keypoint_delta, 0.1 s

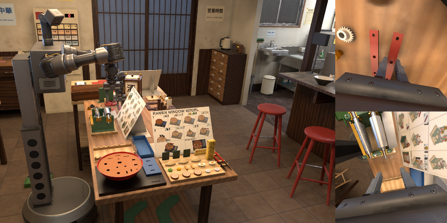R -362 659 1795, -1 100 1, 95 1 31, 49. L -384 903 2239, 0 100 0, 96 0 29, 21. Base. Camera 941, 2 38 93, 100 -4 0

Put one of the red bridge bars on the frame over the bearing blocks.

R499500500 L490450488481500492518500509 B500500500
